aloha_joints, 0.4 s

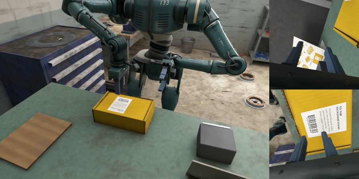R joints 102 16 -117 94 100 -66 -18, 446 -36 134, 1 0 -100, 100 4 1, 34. L joints 34 44 -93 135 -51 -95 1, 389 140 171, 99 5 -11, -11 -1 -99, 50. Torso joints 454. Base. Camera 1074 291 592, -78 -31 -55, -37 93 0
[0.599, 0.766, -1.620, 2.352, -0.897, -1.657, 0.020, 0.46, 1.773, 0.273, -2.042, 1.649, 1.737, -1.145, -0.320, 0.31, 0.454, 0.000, 0.000, 0.000]

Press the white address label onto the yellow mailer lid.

[0.600, 0.767, -1.620, 2.353, -0.896, -1.657, 0.020, 0.46, 1.920, 0.552, -2.030, 1.855, 1.783, -1.235, -0.416, 0.45, 0.454, 0.000, 0.000, 0.000]
